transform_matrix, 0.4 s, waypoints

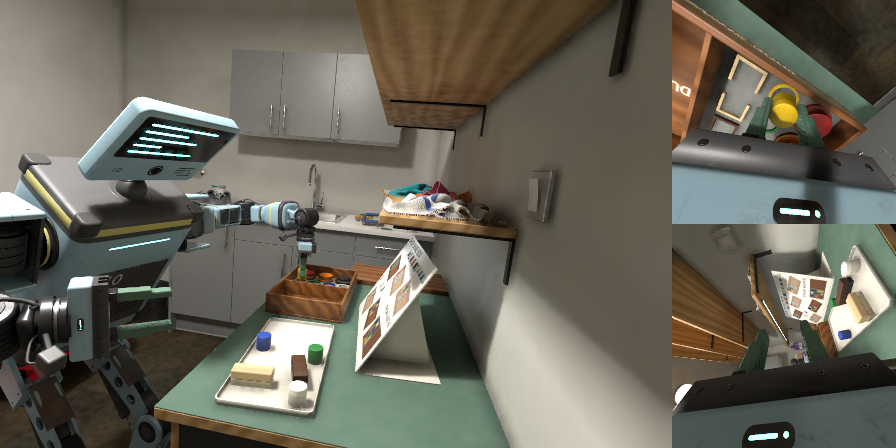R 506 -230 1012, 60 80 1, 1 0 -100, 44. L 350 555 861, -1 0 -100, -54 84 0, 35. Base. Camera 959 -644 1259, -37 92 -15, 92 39 9
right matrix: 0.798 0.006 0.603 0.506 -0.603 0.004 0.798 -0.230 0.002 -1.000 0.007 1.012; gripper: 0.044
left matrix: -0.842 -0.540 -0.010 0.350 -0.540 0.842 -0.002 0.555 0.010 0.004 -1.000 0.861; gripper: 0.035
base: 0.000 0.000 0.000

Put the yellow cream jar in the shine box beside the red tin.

right matrix: 0.803 0.006 0.595 0.506 -0.595 0.003 0.803 -0.230 0.003 -1.000 0.006 1.012
left matrix: -0.845 -0.534 -0.014 0.350 -0.534 0.845 -0.002 0.555 0.013 0.006 -1.000 0.847; gripper: 0.025
